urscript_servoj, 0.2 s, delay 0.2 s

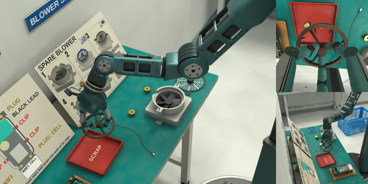R joints -51 29 68 27 -66 136, 365 429 154, 0 0 -100, 3 -100 0, 16, tips 0 -15 152, 14 8 152, -15 9 152. Torso joints 837. Camera -400 712 1076, 61 -36 -70, -57 -82 -7
servoj([-0.8951, 0.5027, 1.1828, 0.4699, -1.1601, 2.3679])
rq_move(227)
set_thumb([0.000, -0.015, 0.152])
set_index([0.014, 0.008, 0.152])
set_middle([-0.015, 0.009, 0.152])
set_torso([0.837])

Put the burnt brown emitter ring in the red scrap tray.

servoj([-0.9321, 0.6043, 1.0056, 0.4895, -1.0959, 2.3202])
rq_move(253)
set_thumb([0.000, -0.003, 0.146])
set_index([-0.003, -0.001, 0.143])
set_middle([0.002, 0.000, 0.142])
